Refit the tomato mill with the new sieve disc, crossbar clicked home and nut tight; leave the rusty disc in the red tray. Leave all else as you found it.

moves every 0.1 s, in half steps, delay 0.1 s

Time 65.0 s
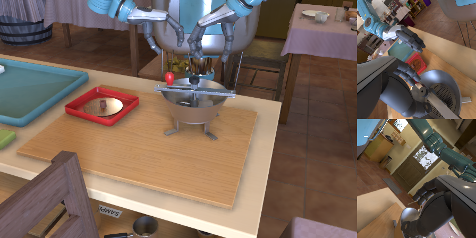C532 R498583483543590496590457491051t515514624i521580626m504580625e407514522 L526579454500600500590500457050t515486624i522420626m504420625e596531491

hold
hold
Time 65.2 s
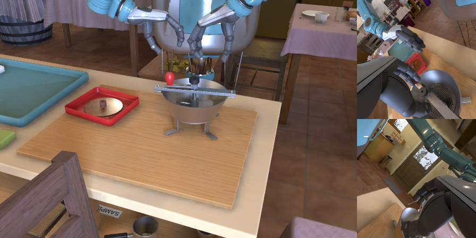C532 R498583483543590496590457491051t515514624i521580626m504580625e407514522 L526579454500600500590500457050t515486624i522420626m504420625e596531491

done
